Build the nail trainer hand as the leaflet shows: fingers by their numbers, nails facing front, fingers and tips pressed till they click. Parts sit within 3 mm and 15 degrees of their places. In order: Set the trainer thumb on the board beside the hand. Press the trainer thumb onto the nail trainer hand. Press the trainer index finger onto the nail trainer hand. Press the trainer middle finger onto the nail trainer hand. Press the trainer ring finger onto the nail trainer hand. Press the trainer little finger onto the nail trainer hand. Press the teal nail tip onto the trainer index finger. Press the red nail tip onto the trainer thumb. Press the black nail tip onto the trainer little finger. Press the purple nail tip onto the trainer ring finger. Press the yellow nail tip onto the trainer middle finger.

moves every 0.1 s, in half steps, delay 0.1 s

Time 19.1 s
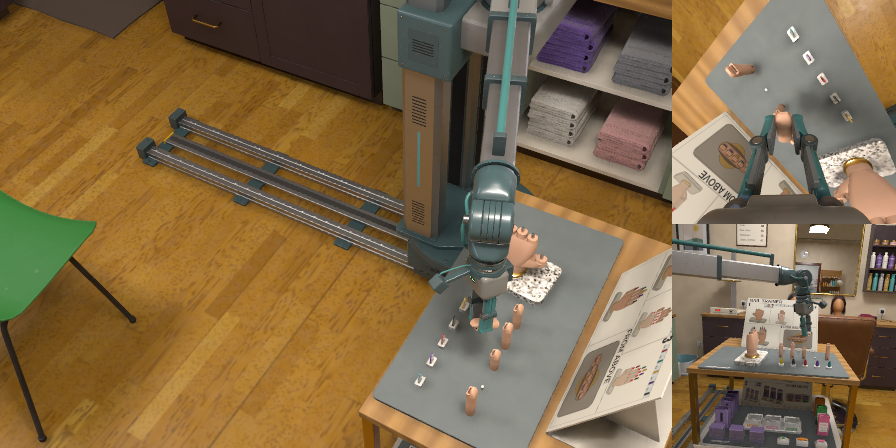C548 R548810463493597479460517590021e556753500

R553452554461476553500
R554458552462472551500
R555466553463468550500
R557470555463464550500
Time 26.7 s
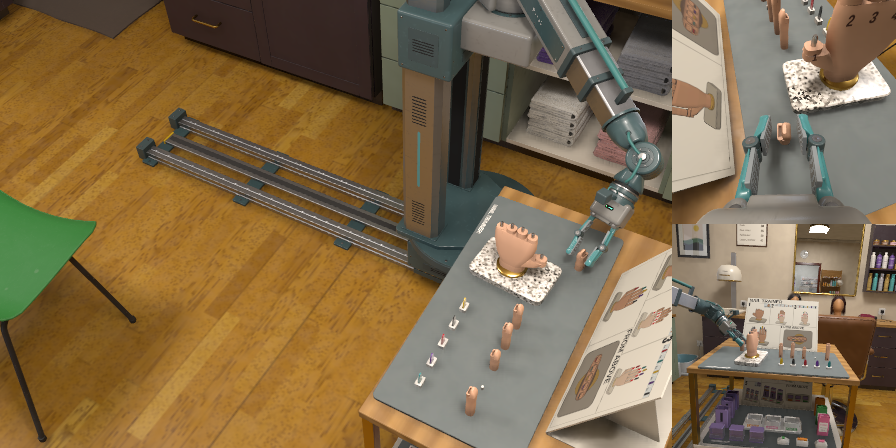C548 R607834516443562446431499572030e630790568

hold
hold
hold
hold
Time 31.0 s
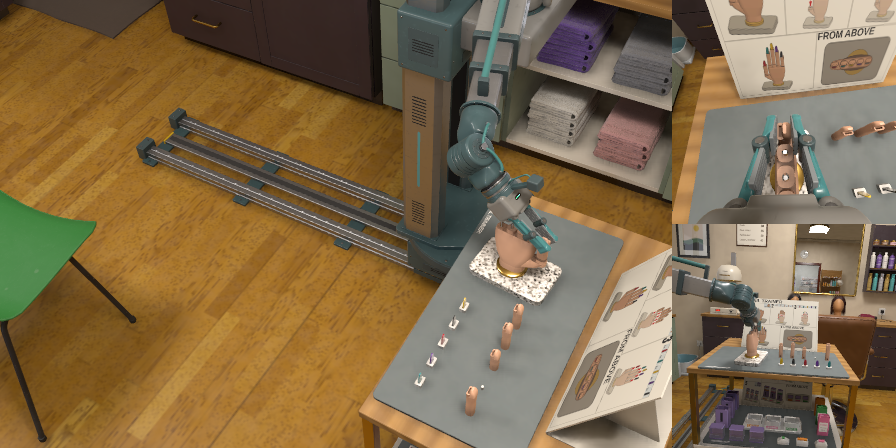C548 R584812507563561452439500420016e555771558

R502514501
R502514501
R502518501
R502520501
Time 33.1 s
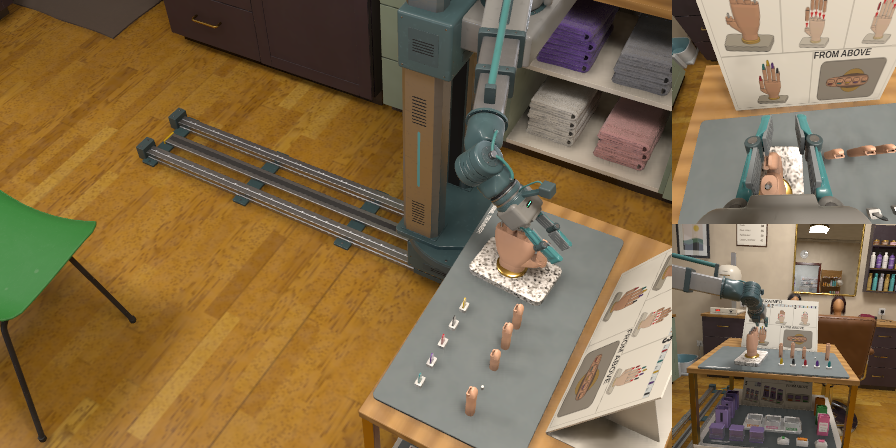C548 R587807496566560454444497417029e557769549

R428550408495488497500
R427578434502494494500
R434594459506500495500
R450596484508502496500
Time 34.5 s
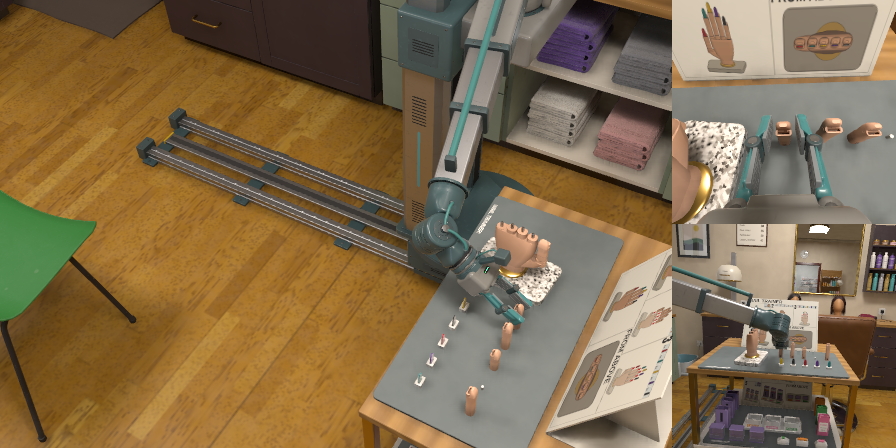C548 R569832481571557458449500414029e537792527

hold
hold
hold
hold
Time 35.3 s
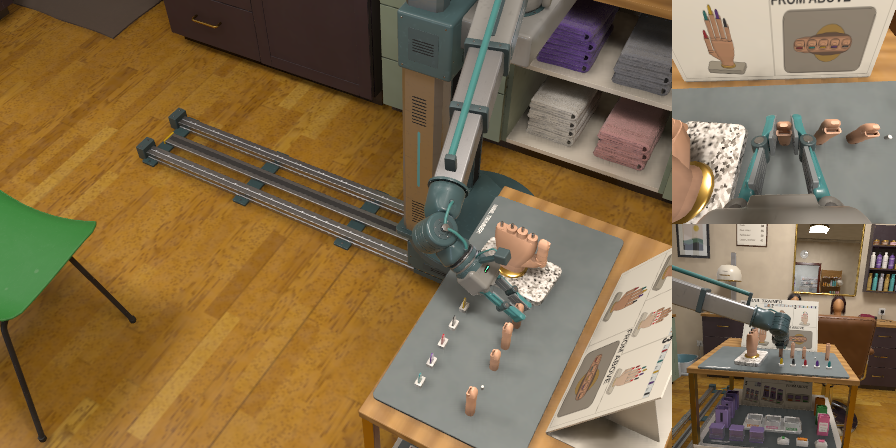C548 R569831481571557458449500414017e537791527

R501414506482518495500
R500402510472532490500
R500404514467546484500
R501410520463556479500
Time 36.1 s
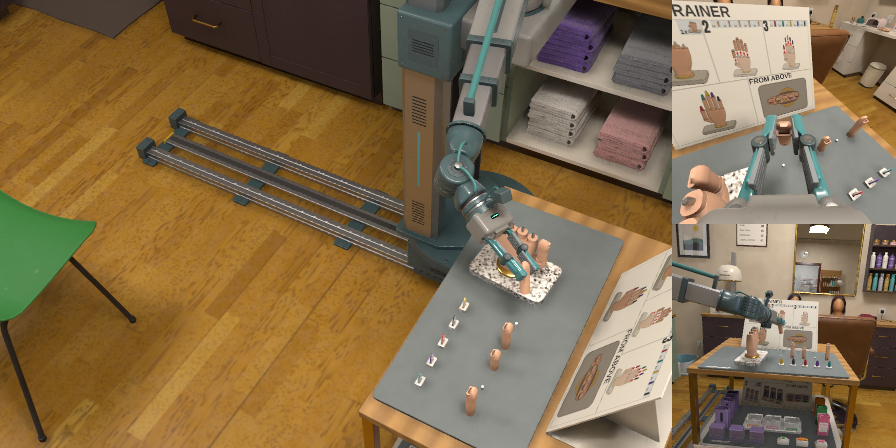C548 R569802485548530418416491447017e550779555

R504456532492570477500
R508460537500568490500
R509468543507566505500
R512474545513562519500
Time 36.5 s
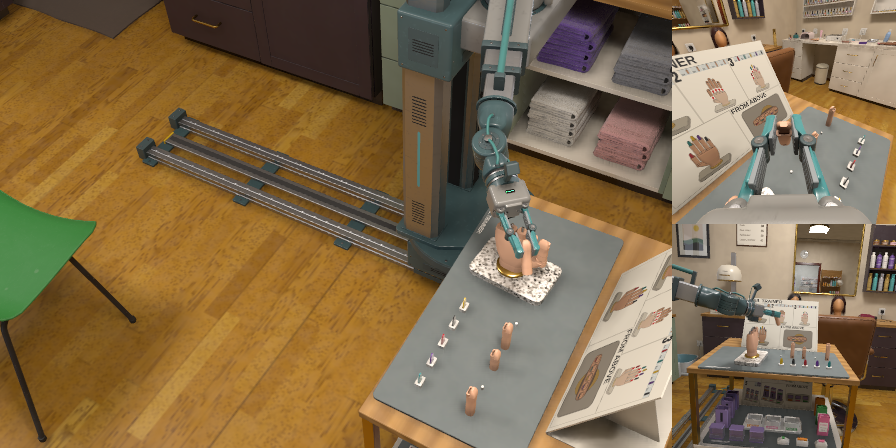C548 R570794491513520403401501487017e567776570

R513482548518560523500
R516488548524560514500
R518496547524560497500
R519506545528558478500
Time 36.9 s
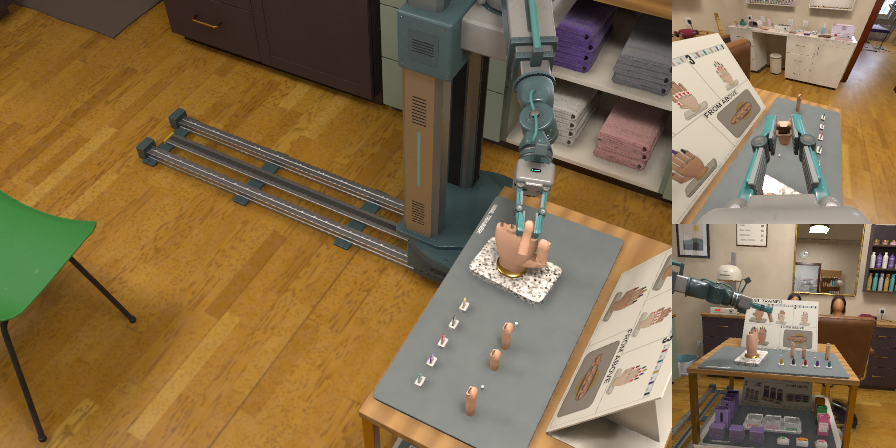C548 R572790499475528408403490523017e587768576

R521514544527554468500
R523520540531546463500
R522522535525534471500
R519520525517518483500
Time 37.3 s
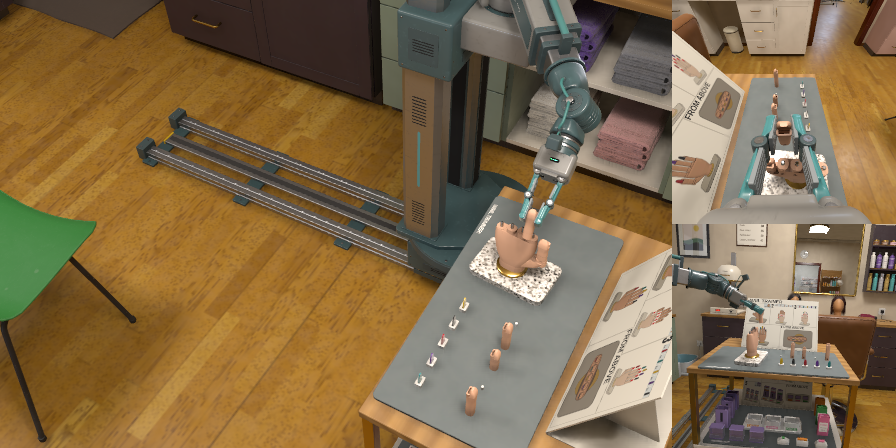C548 R575791507453549426415498553017e600760574

R511514515
R507506507
hold
hold
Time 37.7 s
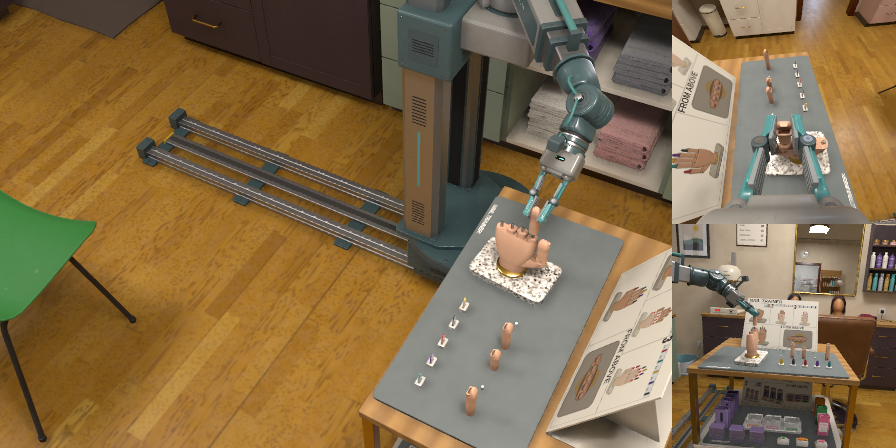C548 R578794511451557434420500559017e602759573

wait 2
R500502497
R500506497
R500510497
R498512499
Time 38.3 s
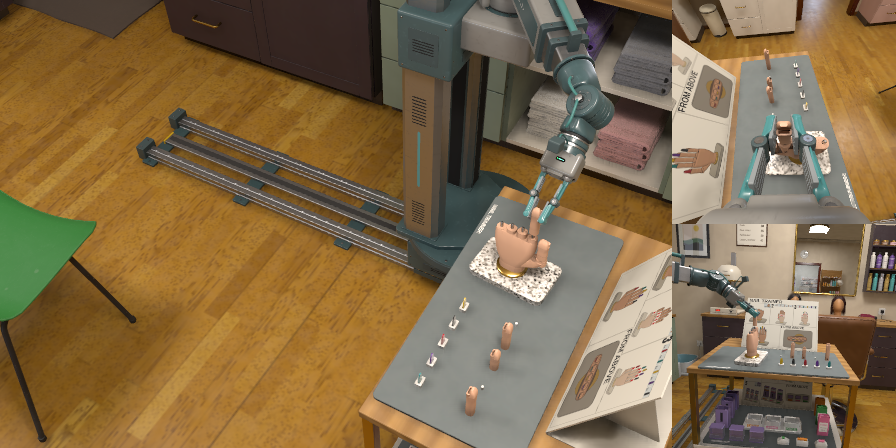C548 R578795511451557434420500559017e602759573

R500512500
R500514500
R500514500
R500516500
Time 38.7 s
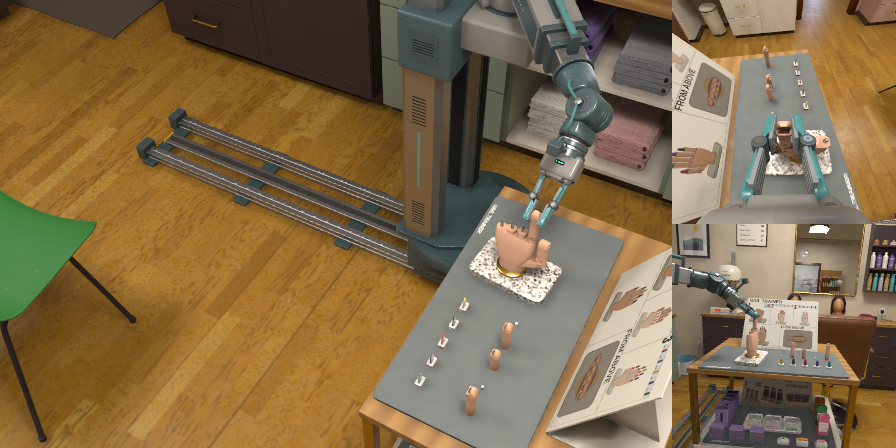C548 R578797511451557434420500559017e602761573

R500514500
R500514500
R498516499
R500520497501502498500
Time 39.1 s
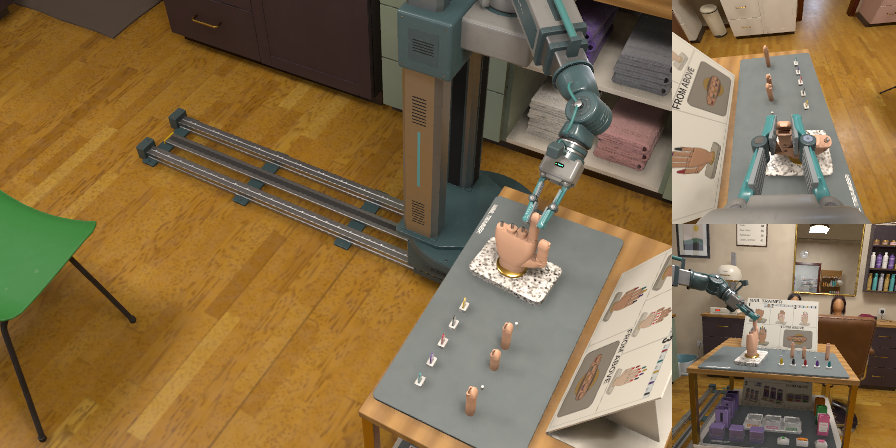C548 R578798511451557433419500559017e602762573

R500518497
hold
hold
R498510499
R498502499501502498510
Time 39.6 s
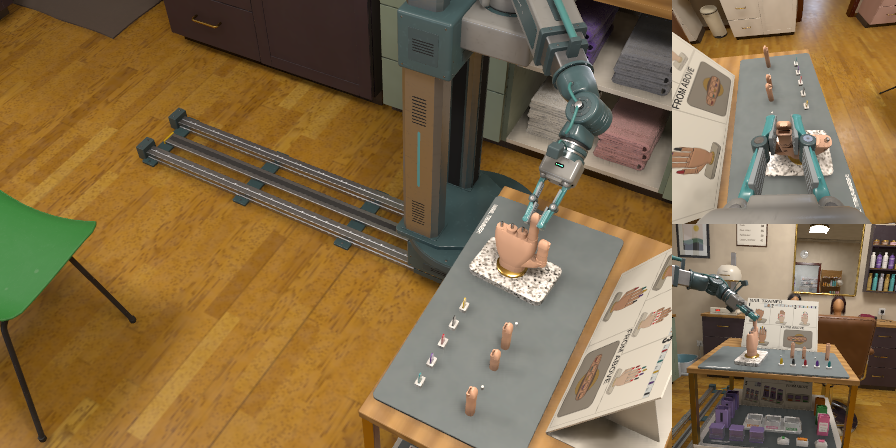C548 R578799511451556433419500559017e603763573

hold
hold
R500498500
R500496500
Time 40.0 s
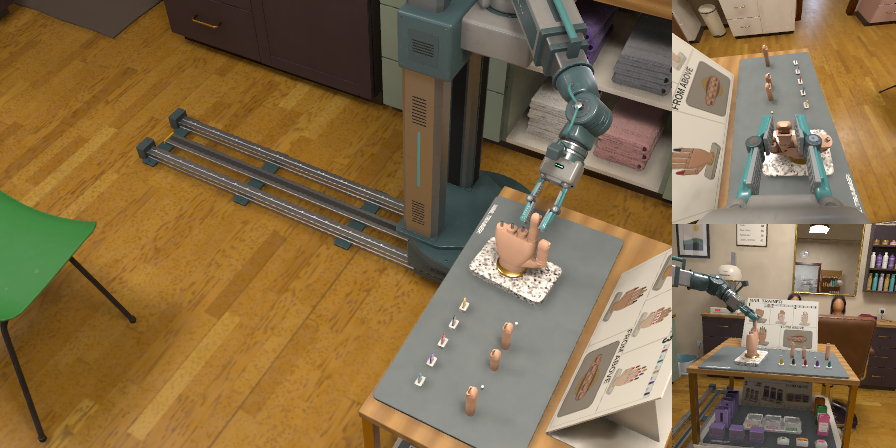C548 R578799511451557434420500560028e603763573

R500486500
R500470500
R500450500
R497440493500500500505
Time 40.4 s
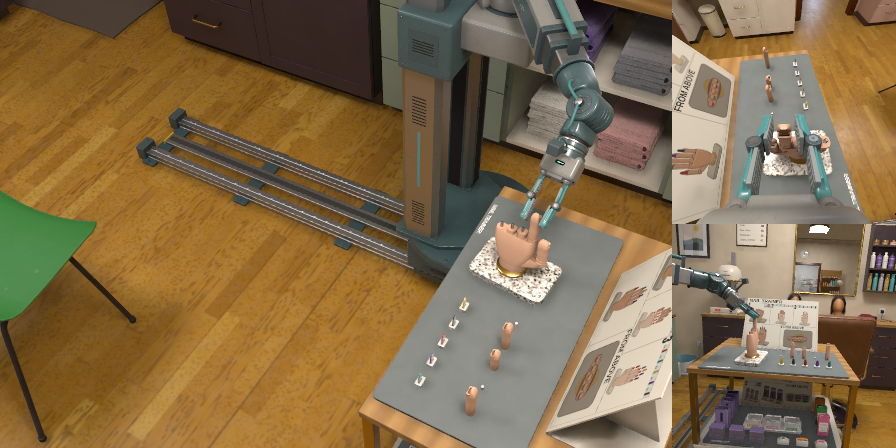C548 R578795511451557434420500560028e603761573

R484450467502500497500
R471470436506500495500
R458498407512498489500
R451520395518496488500
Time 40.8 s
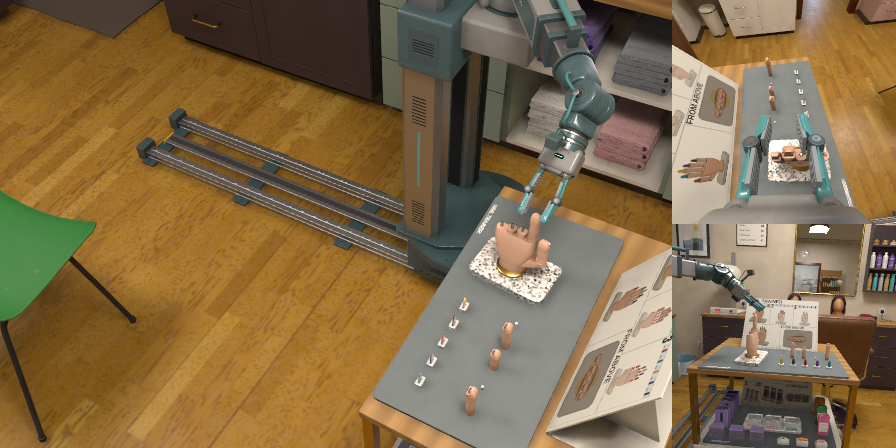C548 R575788504452560436420501560033e600753568

R451536392522494486500
R451546392524492487500
R452552393521492488500
R451556395519492487500
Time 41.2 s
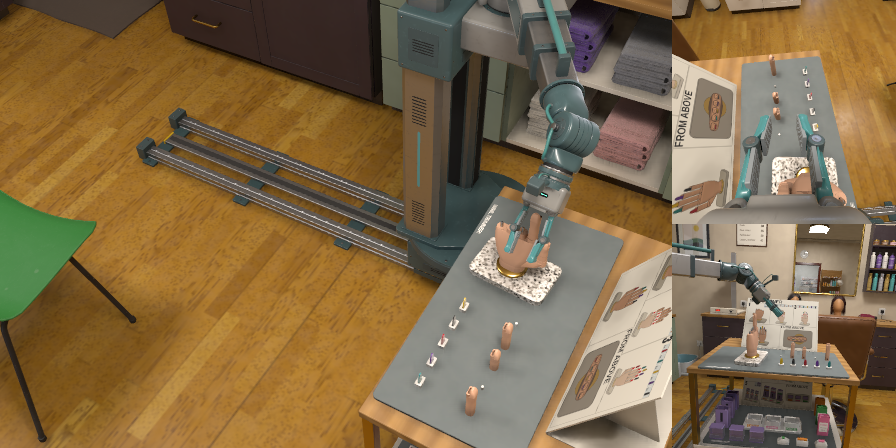C548 R566794485460572443418499557033e591752545

R452560398516492487500
R451562400516492487500
R452564401515494489500
R452566401514494490500
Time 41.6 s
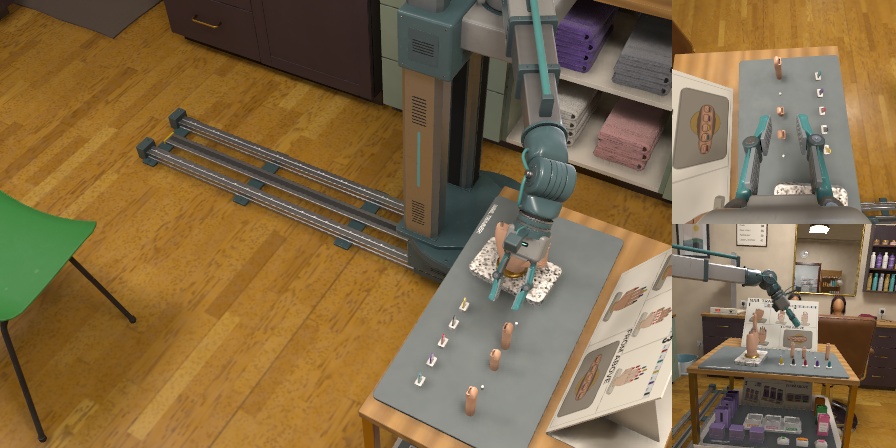C548 R558805466468580449415500553033e579757523

R451568402511496491500
R450570404510498492500
R451570410509500494500
R454566416
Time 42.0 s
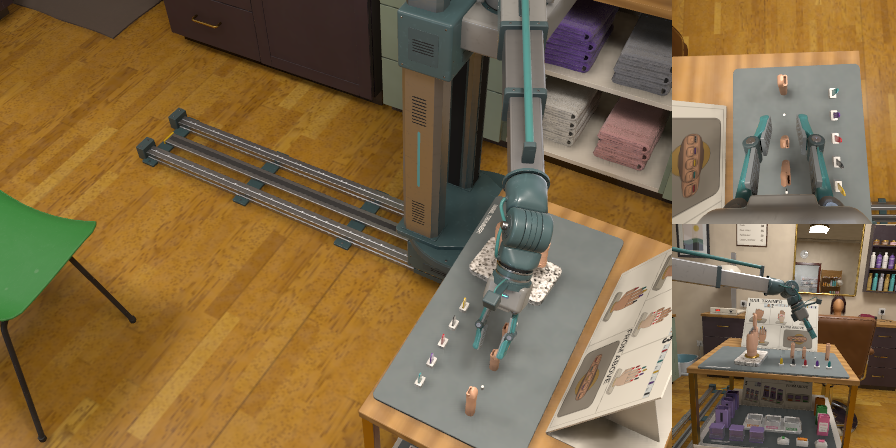C548 R549817449474585455414500551033e568765502

R459556430504500498500
R466544444
R476532461
R486520475
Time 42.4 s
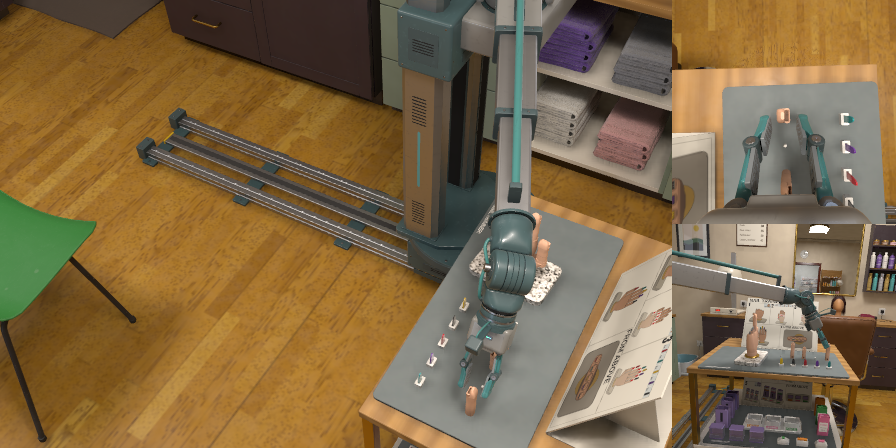C548 R542827437475587457414500551033e561773486

hold
R498502496
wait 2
R500500500500500500468
hold
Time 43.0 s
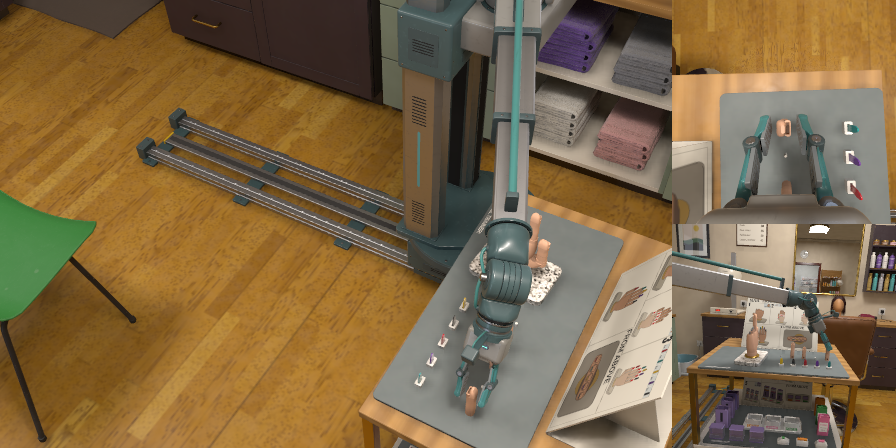C548 R541829434475587457414500551033e559776483

hold
hold
hold
hold
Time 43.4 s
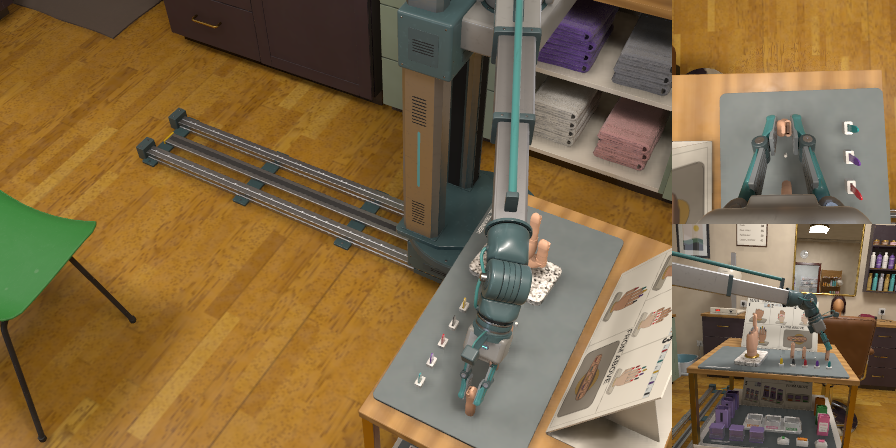C548 R541829434475587457414500551017e559776483

R500492500
R500478500
R503460507500506500500
R502444521501514496500
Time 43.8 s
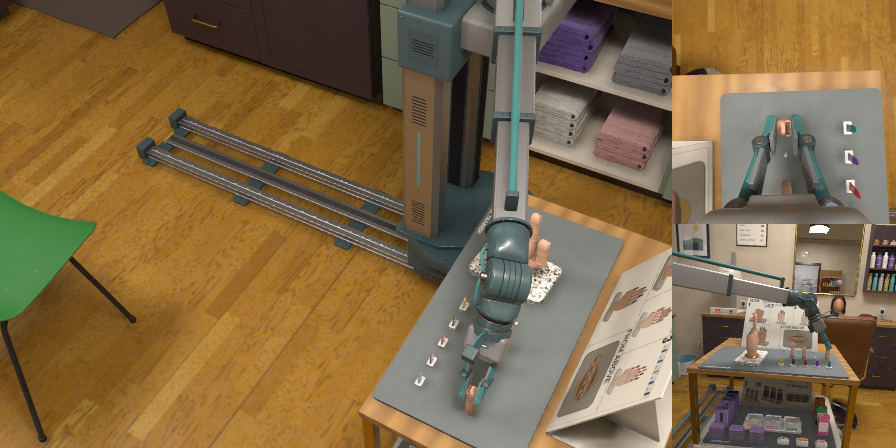C548 R541827434475587457414500551016e559774483

R507434542501528491500
R512428562505544486500
R520428580506554485500
R524432588506560485500
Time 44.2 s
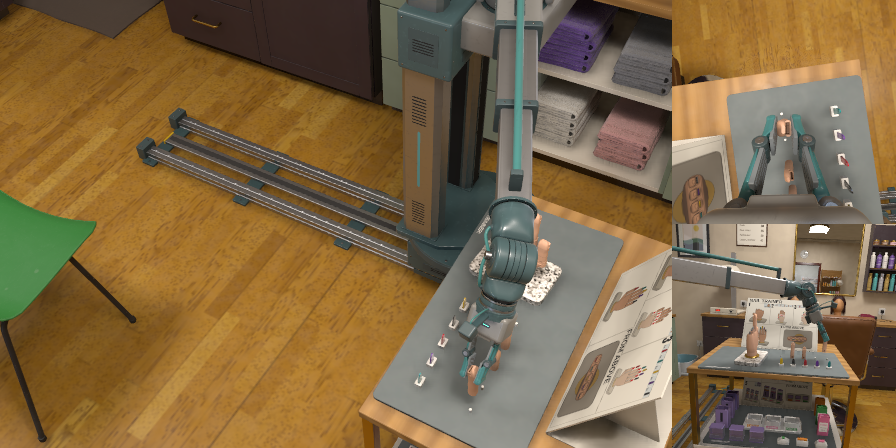C548 R542816440473588462423504563016e561764487

R526438592508562486500
R528442593508564489500
R531446595509564491500
R534450597507564493500
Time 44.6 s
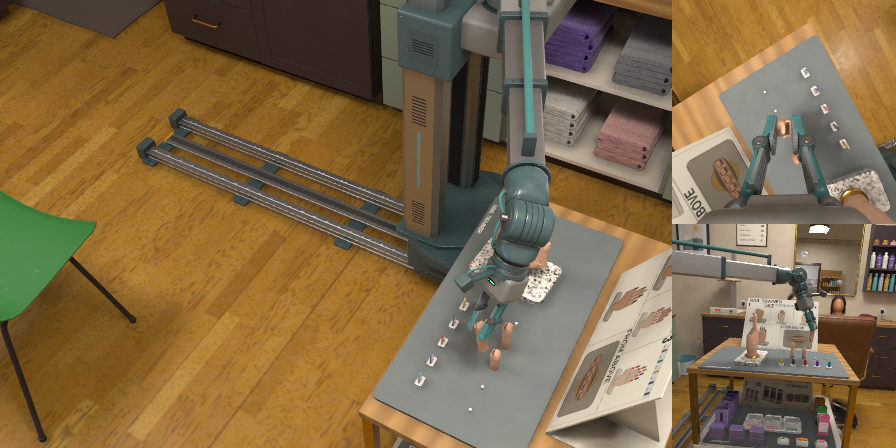C548 R546805456469592476452507587016e567752495

R538454600508564496500
R539460601508564499500
R542464600508564503500
R545466603508564506500
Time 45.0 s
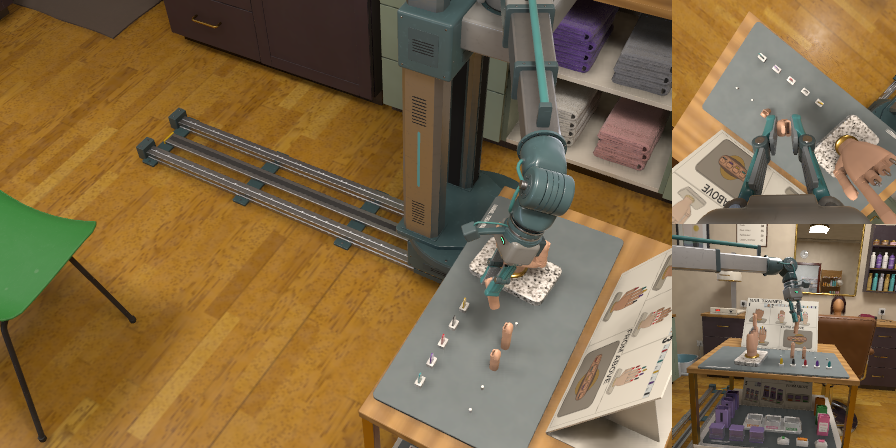C548 R553796474466594493489504599016e574743503

R547470604509562509500
R548474607508560510500
R552478607508558513500
R554482608509558516500
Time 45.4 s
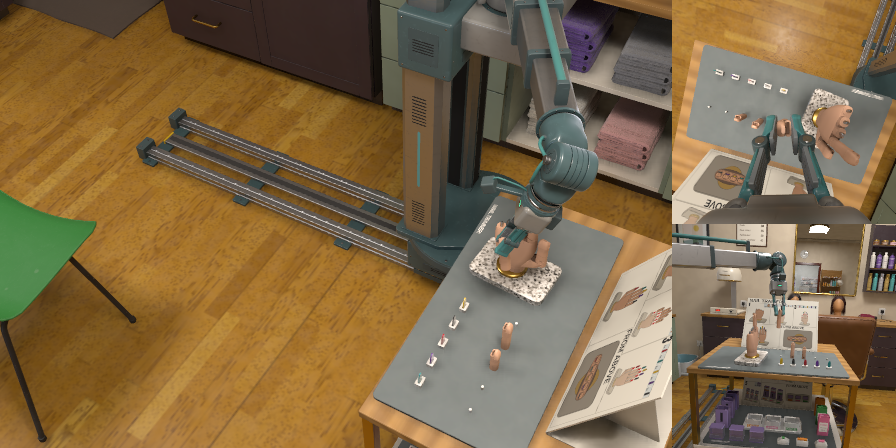C548 R561791492463592510527500596016e583739512

R553488598509550516500
R549498580508540513500
R540506555506524509500
R531510529504512505500
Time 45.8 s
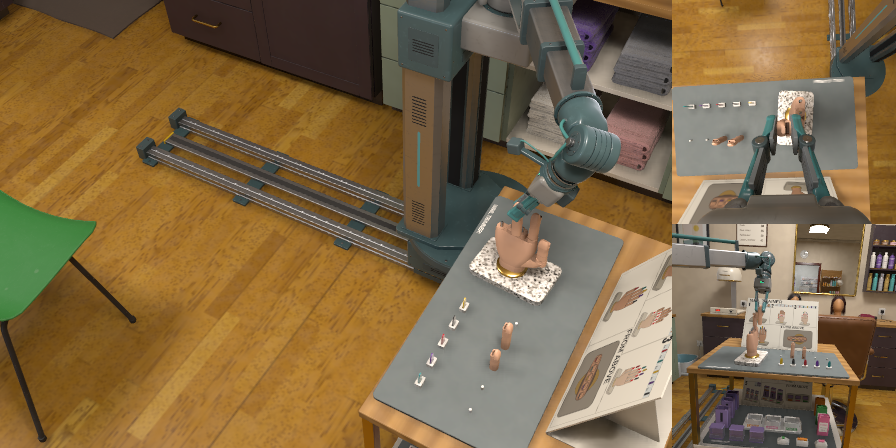C548 R570788510460588526555500583016e592739520

R520510509
R510506502
hold
hold
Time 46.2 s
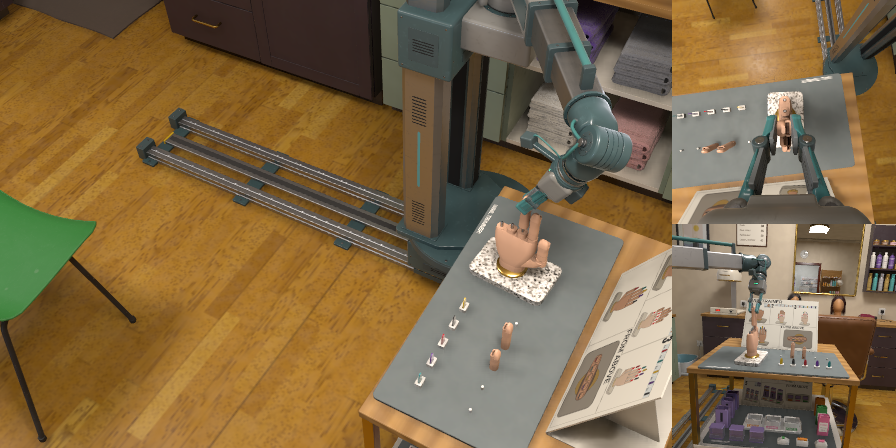C548 R574790514459586530560500580016e596741522

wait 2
R500502500
R500506500500502500500
R500510500
R498512499
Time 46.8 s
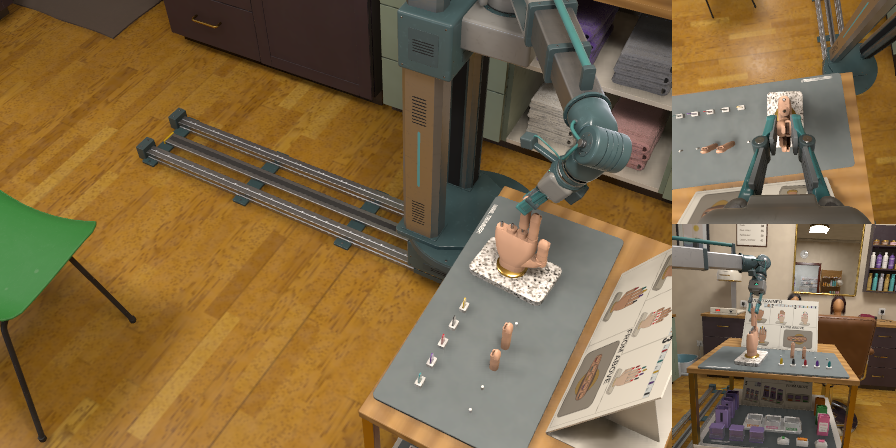C548 R574790514460587530560500580016e596742522

R500514500
R500514500
R500514500
R500514500
